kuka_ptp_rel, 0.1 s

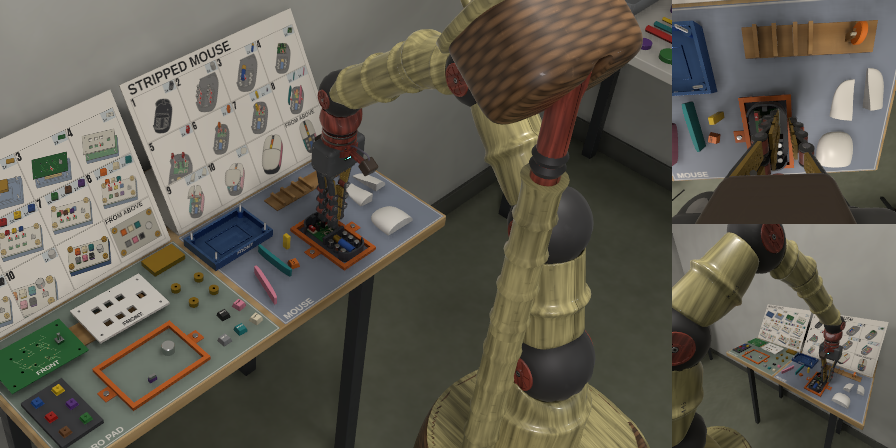R joints 2 16 23 92 0 48 -11, 608 -21 35, 0 -1 -100, 16 -99 1, 15. Torso joints 46. Base. Camera -556 874 1327, 59 -46 -67, -57 -82 6

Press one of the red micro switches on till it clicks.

PTP_REL {A1 0.00, A2 0.13, A3 0.06, A4 -0.05, A5 0.00, A6 -0.11, A7 0.00}
GRIP(15.4)
